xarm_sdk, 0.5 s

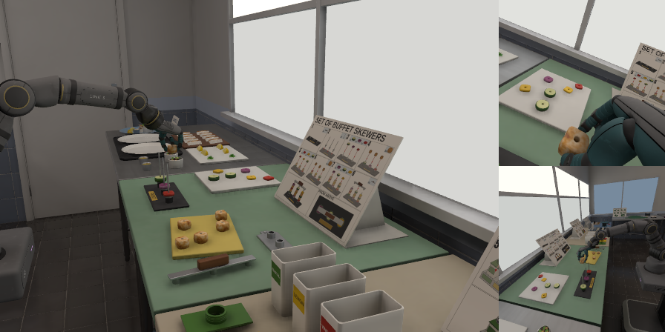R 602 250 170, 5 42 -91, 99 -12 0, 15, tips 13 19 104, 13 57 105, 6 37 58. Base. Camera 367 -1153 473, 32 91 -25, 94 -34 -1
arm.set_servo_cartesian([602.4, 249.8, 170.0, -179.7, -24.8, 82.9])
arm.set_gripper_position(157)
arm.move_thumb(12.7, 19.5, 104.2)
arm.move_index(12.9, 57.3, 105.4)
arm.move_middle(5.7, 36.7, 57.7)
base.move(0.0, 0.0, 0.0)

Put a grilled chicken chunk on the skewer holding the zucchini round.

arm.set_servo_cartesian([572.6, 330.5, 160.3, -179.8, -25.2, 89.8])
arm.set_gripper_position(4)
arm.move_thumb(13.6, 23.8, 103.6)
arm.move_index(13.4, 52.1, 104.5)
arm.move_middle(5.7, 36.7, 57.6)
